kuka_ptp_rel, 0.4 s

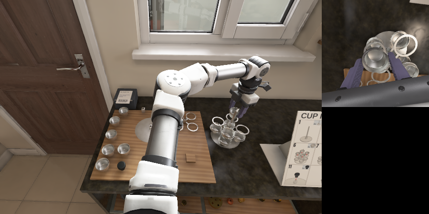R joints 17 101 100 67 76 85 6, 651 -490 138, 1 0 -100, -100 -3 -1, 53. Torso joints 638. Base. Head -15 43. Camera 250 -22 635, 71 -19 -68, -26 -97 0

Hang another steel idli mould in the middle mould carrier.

PTP_REL {A1 -0.01, A2 -1.49, A3 0.96, A4 0.13, A5 0.99, A6 -1.50, A7 -0.04}
GRIP(43.6)
